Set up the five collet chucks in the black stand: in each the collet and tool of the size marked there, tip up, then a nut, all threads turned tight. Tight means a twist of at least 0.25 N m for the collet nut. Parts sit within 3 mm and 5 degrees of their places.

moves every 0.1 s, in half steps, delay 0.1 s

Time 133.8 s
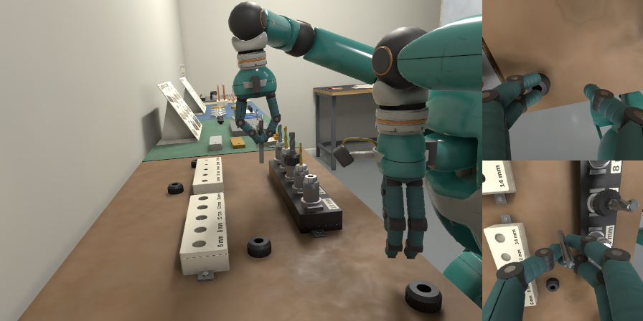C516 R513537424506600505600493505000t500493645i512511647m488501643e541484486 L553562349500600500514500599050t500534645i512467646m488467647e590503282

R562488423 L515528459498482499500
R560488425501500496500 L507518479498490499500
R554490429503502497500t500512495i500483493
R540500446
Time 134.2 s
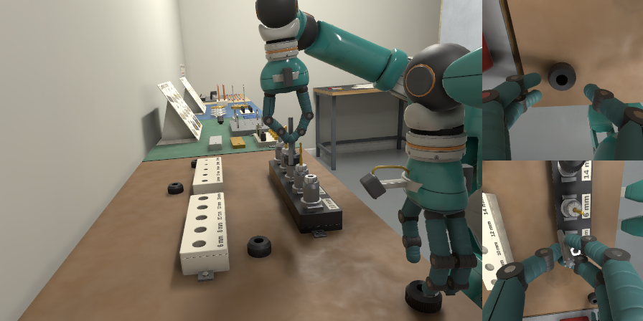C516 R527534407509599507599491505000t500493645i512511647m488501643e541481473 L556567342500600499502501600050t500534645i512467646m488467647e596503280

R528510465501500498500
R513510485
hold
hold
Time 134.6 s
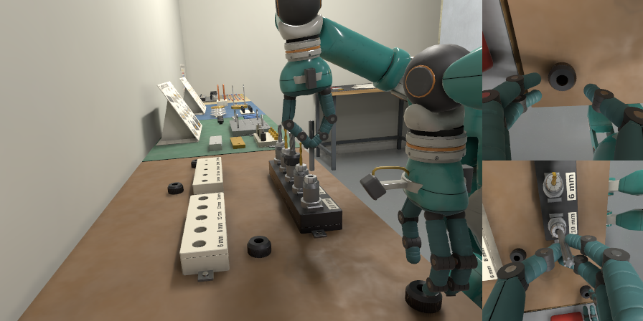C516 R532536400510599508599490504000t500493645i512511647m488501643e541482469 L556567342500600499503501600050t500534645i512467646m488467647e596503280

hold
hold
L500504500
R498500499 L500510500
L500512500
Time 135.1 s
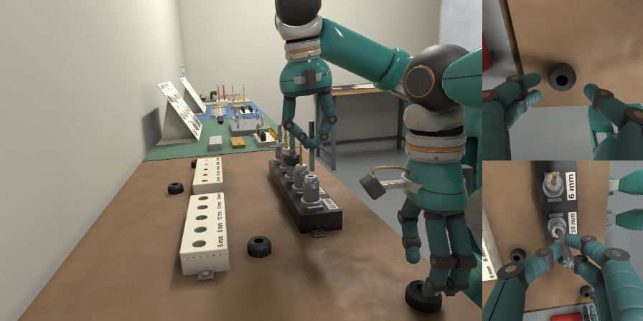C516 R532536401510599508599490505000t500493645i512511647m488501643e541482469 L556567342500600499503501600050t500534645i512467646m488467647e596503280

R498502499 L500512500
L500512500
R498502499 L500512500t500499500i500501500m500501500
L500510500t500494499i500504499m500504499
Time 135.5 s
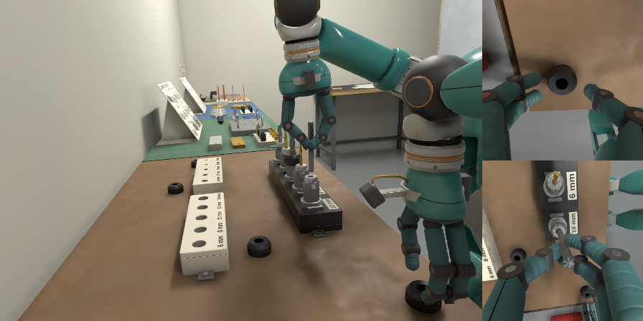C516 R531536400510599508599490505000t500493645i512511647m488501643e541482469 L556570342500600499503501600050t500534645i512467646m488467647e595504280

R500502500 L500510500t500498500i500501500m500501500
R500502500 L500512500t500493499i500505499m500506499
R498502499 L500512500t500502501i500500501m500500501
L500510500
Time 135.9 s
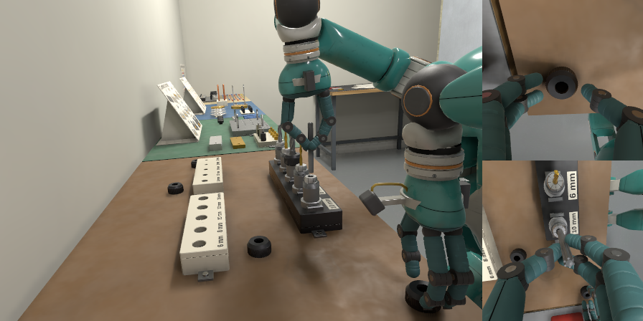C516 R531536400510599508599490505000t500493645i512511647m488501643e540482469 L556572342500600499503501600044t500530645i512469646m488470646e595505280

R498504499 L500510500
R500506500 L500510500t500496500i500503500m500504500
R500508500 L500508500i500505500m500506500
R500508500 L500504500t500494500i500505500
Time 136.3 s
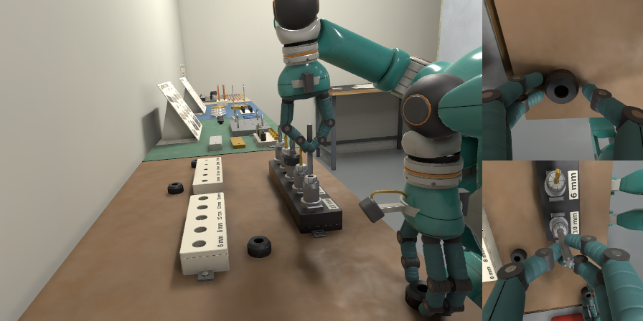C516 R531537400510599508599490505000t500493645i512511647m488501643e540483468 L555574342500600499503501600042t500530646i512470647m488471647e594506279

R500508500 L500502500t500495500i500505500m500506500
R502508501 L500502500t500495500i500505500m500501500
R502508501t500511494i500482491 Lt500497499i500502499m500502499
R499508502 L500502500t500492497i500506498m500507498
